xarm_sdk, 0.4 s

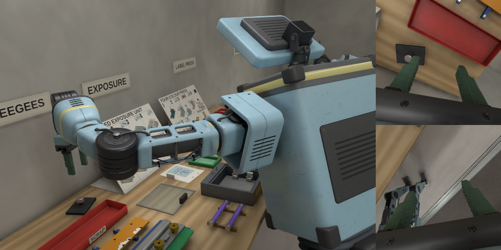R 330 -408 227, 0 0 -100, -5 -100 0, 72. L 352 660 216, 0 0 -100, -75 66 0, 59. Base. Camera -583 713 609, 86 -42 -31, -45 -89 -6
right.set_servo_cartesian([330.0, -407.9, 226.9, 179.8, -0.3, -3.1])
right.set_gripper_position(560)
left.set_servo_cartesian([351.6, 660.1, 216.5, 179.8, -0.1, -131.0])
left.set_gripper_position(460)
base.move(0.0, 0.0, 0.0)

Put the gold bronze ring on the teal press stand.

right.set_servo_cartesian([330.0, -407.9, 226.9, 179.9, -0.3, -3.1])
left.set_servo_cartesian([331.2, 599.8, 223.8, 179.8, 0.0, -142.7])
base.move(0.3, 0.0, 0.0)
